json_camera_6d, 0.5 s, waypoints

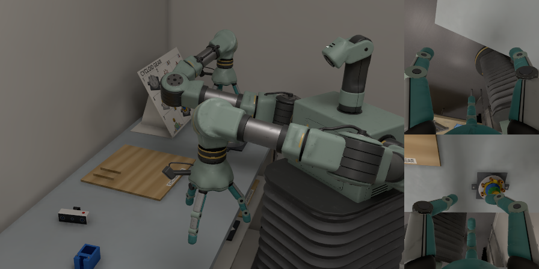R 78 -109 1782, -2 91 42, 75 -27 61, 59, tips 0 -38 147, 33 19 146, -33 19 147. L 16 184 1056, -3 91 42, -56 -36 75, 142, tips 0 82 147, 71 -41 147, -71 -41 147. Base. Camera 842, 3 -91 -42
{"right": {"position": [0.078, -0.109, 1.782], "rotation": [-0.665, -0.328, 0.671, 0.747, -0.266, 0.609], "gripper": 0.059, "thumb": [0.000, -0.038, 0.147], "index": [0.033, 0.019, 0.146], "middle": [-0.033, 0.019, 0.147]}, "left": {"position": [0.016, 0.184, 1.056], "rotation": [-0.831, 0.215, -0.513, -0.555, -0.363, 0.748], "gripper": 0.142, "thumb": [0.000, 0.082, 0.147], "index": [0.071, -0.041, 0.147], "middle": [-0.071, -0.041, 0.147]}, "base": [0.000, 0.000, 0.000]}

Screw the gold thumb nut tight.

{"right": {"position": [0.056, -0.110, 1.738], "rotation": [-0.665, -0.329, 0.670, 0.746, -0.259, 0.613], "gripper": 0.059, "thumb": [0.000, -0.038, 0.146], "index": [0.033, 0.019, 0.147], "middle": [-0.033, 0.019, 0.147]}, "left": {"position": [0.017, 0.183, 1.056], "rotation": [-0.832, 0.213, -0.513, -0.555, -0.364, 0.748], "gripper": 0.142, "thumb": [0.000, 0.082, 0.147], "index": [0.071, -0.041, 0.147], "middle": [-0.071, -0.041, 0.147]}, "base": [0.000, 0.000, 0.000]}
